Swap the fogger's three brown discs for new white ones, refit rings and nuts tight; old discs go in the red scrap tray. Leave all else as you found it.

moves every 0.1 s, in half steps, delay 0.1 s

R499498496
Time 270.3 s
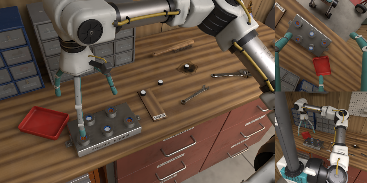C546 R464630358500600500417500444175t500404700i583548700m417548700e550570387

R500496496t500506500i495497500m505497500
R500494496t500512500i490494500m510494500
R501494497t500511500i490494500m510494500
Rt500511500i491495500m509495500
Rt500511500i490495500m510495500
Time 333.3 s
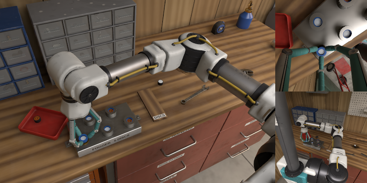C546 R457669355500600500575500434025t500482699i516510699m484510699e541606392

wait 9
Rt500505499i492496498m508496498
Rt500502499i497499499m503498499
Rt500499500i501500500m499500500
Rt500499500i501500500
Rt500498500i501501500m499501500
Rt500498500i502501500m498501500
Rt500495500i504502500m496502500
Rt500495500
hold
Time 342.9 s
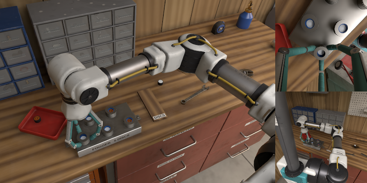C546 R458670355500600500550500413035t500476698i521512699m480512699e541607392

R499500496500640500500e500494500
R499500496500638500500
R499500496500638500500
R499500496500640500500e500494500
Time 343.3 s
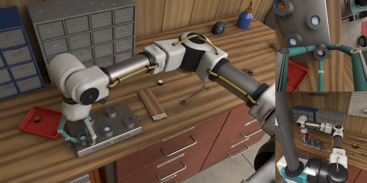C546 R458670355500600500468500405035t500476698i521511699m480512699e542605392

R499500496500640500500t500516496i477490493m521485492
R499500496500640500500
R499500496500640500500e499490498
R499500498500640500500
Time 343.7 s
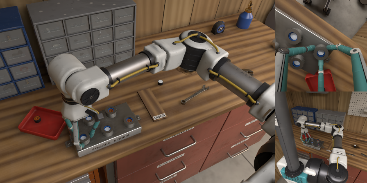C546 R458670355500600500408500460035t500476699i520512699m479511699e542604392

R499500498500640500500
R499500498500638500500
R499500498500638500500i479489493m523487492e503492501
R501500497500640500500
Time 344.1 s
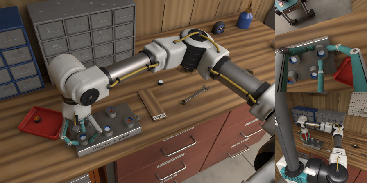C546 R458670355500600500409500542035t500476699i520512699m479511699e542603392

R501500497500640500500
R499500496500640500500e502490499
R499500496500640500500
R499500496500640500500e501482497
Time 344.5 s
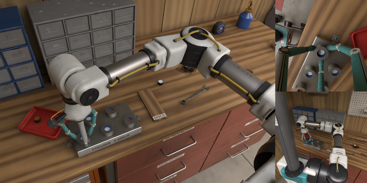C546 R458670355500600500471500596035t500476699i520512699m479512699e542601392

R501500497500632500500
R501500497500592500500
R499500496500548500500
hold
